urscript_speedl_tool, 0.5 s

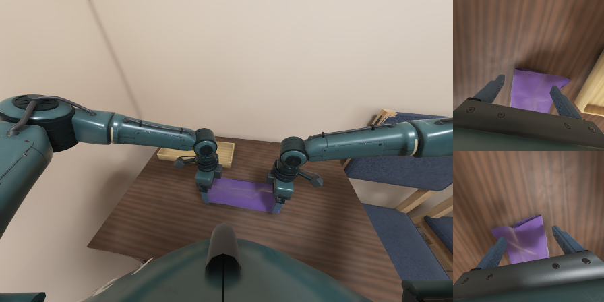R 167 471 273, 0 100 0, -19 0 -98, 94. L -59 472 309, 0 100 -2, 18 2 98, 94. Base. Camera 1329, 0 69 73, 100 0 0

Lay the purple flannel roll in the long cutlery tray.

speedl(in_tool([0.008, -0.004, 0.080, 0.00, 0.00, 0.00]), a=5) # right
rq_move(37) # right
speedl(in_tool([-0.006, -0.002, 0.079, -0.01, 0.00, 0.00]), a=5) # left
rq_move(37) # left
set_base([0.000, 0.000, 0.000])
